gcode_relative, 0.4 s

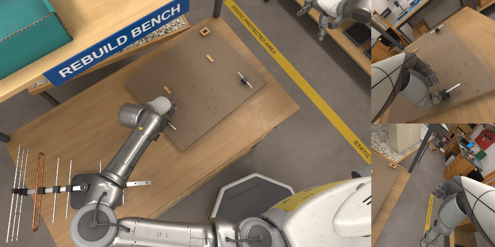R 632 -297 275, 0 0 -100, 100 0 0, 104, tips 9 -10 133, 25 112 135, 7 113 135, -11 113 131. L 577 289 92, 0 0 -100, -42 91 0, 25, tips 15 -30 134, 25 -71 136, 6 -71 135, -11 -43 71. Base. Camera 231 357 1098, 28 -12 -95, -39 -92 0

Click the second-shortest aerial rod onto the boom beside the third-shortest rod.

T2 G91 G1 X3.1 Y0.6 Z-19.2 A-0.3 B-0.5 C-0.5 S25.3
